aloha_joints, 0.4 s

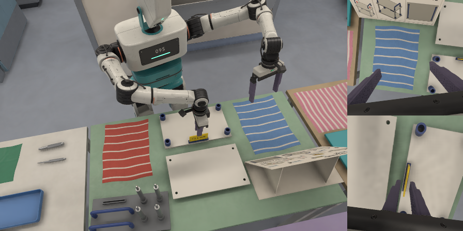R joints 99 1 -106 74 -78 78 -7, 478 42 117, 1 -1 -100, -98 21 -2, 24. L joints 129 59 -121 93 -76 84 -149, 506 372 258, 17 1 -99, 2 -100 0, 128. Torso joints 386. Base. Camera 1022 -284 1142, -55 20 -81, 41 91 -5
[2.250, 1.037, -2.105, 1.627, -1.332, 1.475, -2.608, 1.00, 1.731, 0.015, -1.843, 1.290, -1.354, 1.363, -0.122, 0.19, 0.386, 0.000, 0.000, 0.000]

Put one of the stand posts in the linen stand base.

[2.249, 1.037, -2.105, 1.626, -1.332, 1.474, -2.609, 1.00, 1.875, 0.099, -1.785, 1.333, -1.335, 1.519, -0.408, 0.41, 0.386, 0.000, 0.000, 0.000]
